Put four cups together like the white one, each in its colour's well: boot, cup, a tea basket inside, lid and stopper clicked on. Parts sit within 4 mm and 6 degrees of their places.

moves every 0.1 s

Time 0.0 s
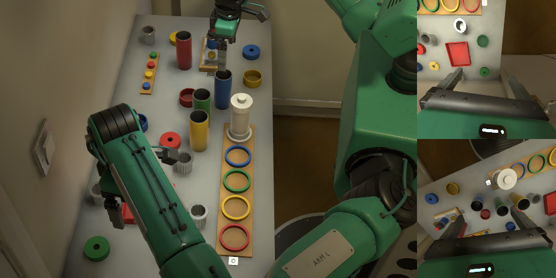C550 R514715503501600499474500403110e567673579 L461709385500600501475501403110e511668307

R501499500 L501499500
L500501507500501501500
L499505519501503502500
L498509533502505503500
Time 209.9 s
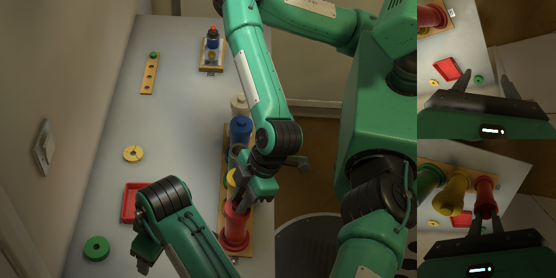C550 R517734397467594488531499405023e520660492 L474722361485598509451500413070e537685284

hold
hold
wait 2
R501488502 L495492505500498501500
R499476506 L488488511500495502500
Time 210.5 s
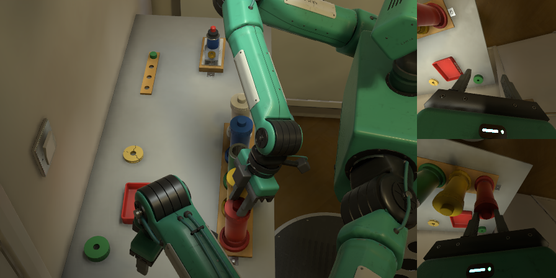C550 R517733397468594488531499405035e520659493 L473721362484598509452500412070e536684284

R491472520 L477498519501490503500
R483474535 L468512525501486504509
R479480542 L465521527501486505500
R478485545 L466525527501486505500e472492522
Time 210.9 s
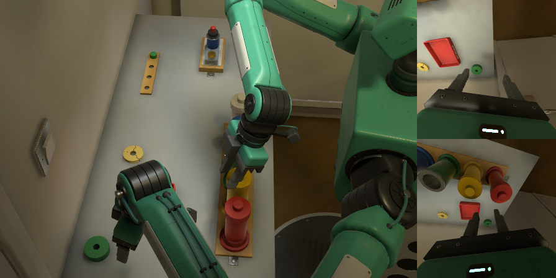C550 R511723408467594488531499405035e523656508 L462723370479598507467499406079e524680292

R478489545e511499544 L468527524501486505500
R478491545e512502543 L469528523501487505500
R478492545 L470531523501488505500
R477493546 L470533522501488505500
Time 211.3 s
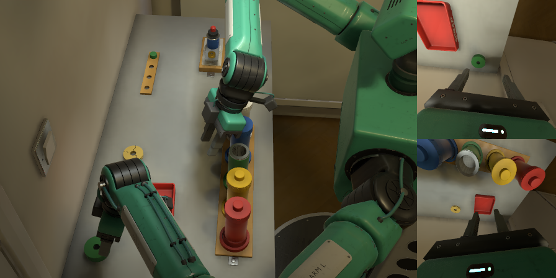C550 R499718430468594488531499405035e528657528 L445738382471596502489499401079e512678303

R477494547 L472535521501488504500
R478494546 L476536518501490504500
R478495546 L484532513501493503500
R477496546 L492526507501496502500e489509513
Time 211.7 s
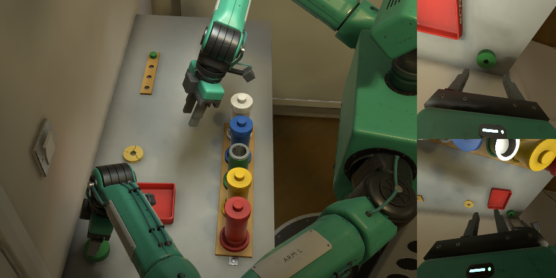C550 R489716450468594488531498405035e535662545 L434753389466594498504500400079e502683313

R478497546 L497517503e495504506
R478497547 L500509501500499501500
R478499546501501500500e515509522 L501503501
R477501546e514508519
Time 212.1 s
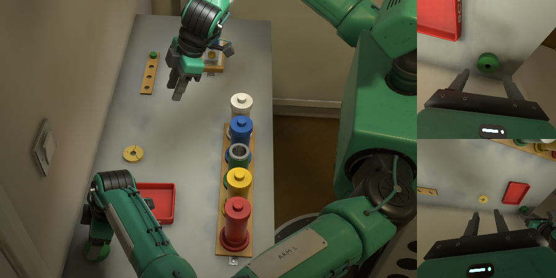C550 R478715470468594488531499405035e542666557 L433759390465594498506500400079e501684315

R477505546e513513519 L501499500
R479509543e512513517
R485513532e507512511
R492515519
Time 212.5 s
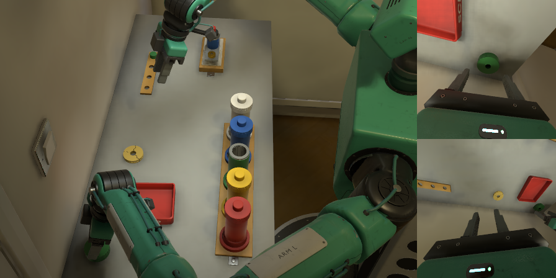C550 R469719487468594489531499405035e548671564 L433759390465594498506500400079e501684315

R497510508
hold
hold
hold
hold
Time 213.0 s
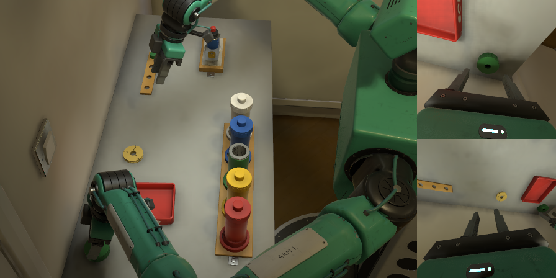C550 R468722490467594489531499405035e548673565 L433759390465594498506500400079e501684315

hold
R501499499
hold
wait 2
L501510500
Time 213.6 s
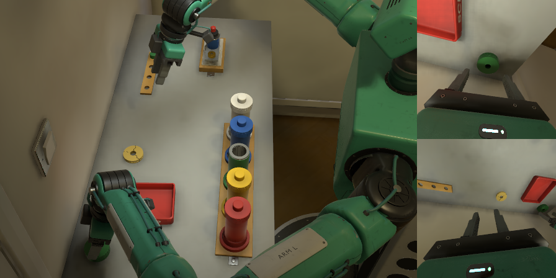C550 R468722490467594489531499405035e548673565 L433759390465594498506500400079e501684315

L501522499
L501523499
L501517500
L501511500
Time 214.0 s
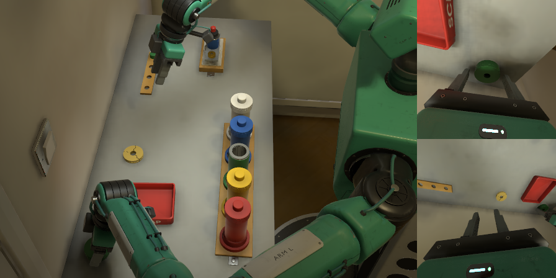C550 R468722490467594489531499405035e548673565 L433768390465594498506500400079e500688315

L501506500500501500471
L501502500
hold
L501500500
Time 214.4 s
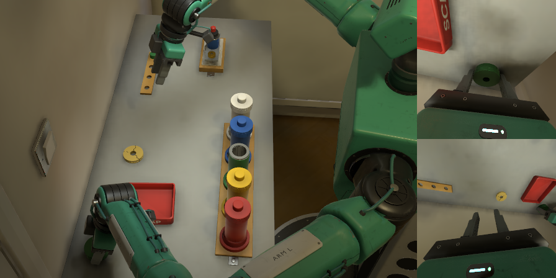C550 R468722490467594489531499405035e548673565 L433770390465594498505500400058e500689315

hold
hold
L503488501500499500490
L507475503e501489500
L517466509500498499500e501484501
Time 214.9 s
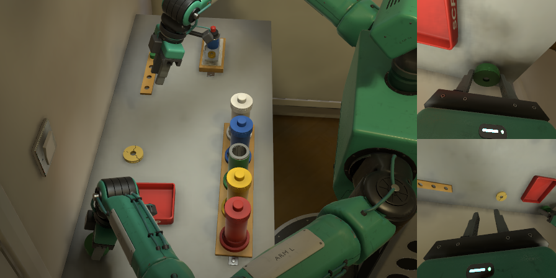C550 R468722490467594489531499405035e548672565 L435763391466594498506500400058e500687315

L527463515501496498500e501483502
L534465519501494497500
L538469521501493497500
L540474522501493496500
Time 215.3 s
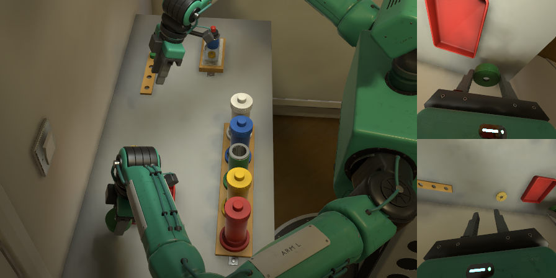C550 R468722490467594489531499405035e548673565 L450749399470595497515501401058e501680315

L541476523501493496500
L542478523501493496500e494485515
L542479523501493497500e494484516
L542480524501493497500e493485518
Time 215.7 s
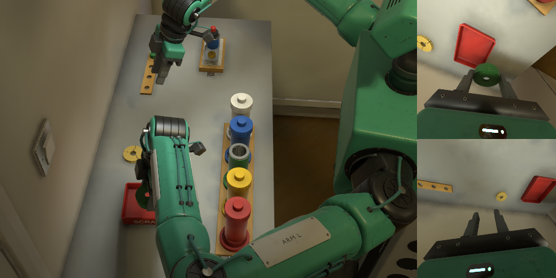C550 R468723490467594489531499405035e548673565 L468740410475597495526502403058e499674321

L543482524501493496500
L544482524501492496500
L544483524501492496500
L543484524501493496500
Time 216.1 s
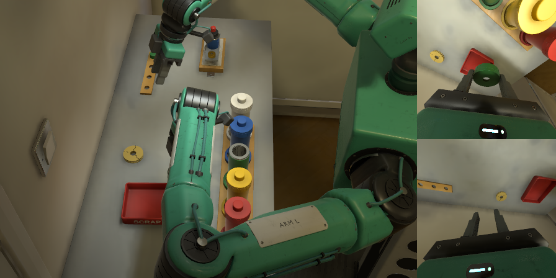C550 R468722490467594489531499405035e548673565 L487732420481598494537502407058e496668330

L544485524501493496500e493484528
L544486524501492496500e494483530
L545486524501492496500e495484532
L545490524502493496500e495488534
